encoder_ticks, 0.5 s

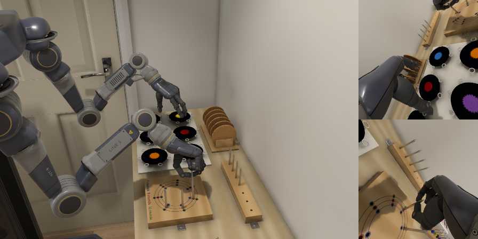R joints -17 21 -7 96 -33 -83 8, 536 -146 87, 10 -43 -90, 99 5 9, 0, tips 17 36 106, 20 52 108, 7 44 67, -9 41 60, -21 40 54. L joints 32 27 -20 102 41 -90 -44, 514 209 130, 19 -1 -98, -69 71 -14, 96, tips 15 12 123, 23 -106 124, 6 -106 125, -10 -40 66, -21 -39 60. Torso joints 581. Base. Camera 402 -830 704, 12 86 -50, 99 -15 -3
1850,2290,1974,3143,1678,1107,2135,0,17,36,106,20,52,108,7,44,67,-9,41,60,-21,40,54,2410,2352,1818,3208,2517,1022,1546,96,15,12,123,23,-106,124,6,-106,125,-10,-40,66,-21,-39,60,581,0,0,2048

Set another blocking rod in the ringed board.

1851,2284,1974,3139,1677,1116,2139,0,18,39,104,20,49,106,7,44,67,-10,41,59,-21,40,54,2410,2352,1818,3208,2517,1022,1547,96,15,12,123,23,-106,124,6,-106,125,-10,-39,67,-21,-39,60,581,0,0,2048
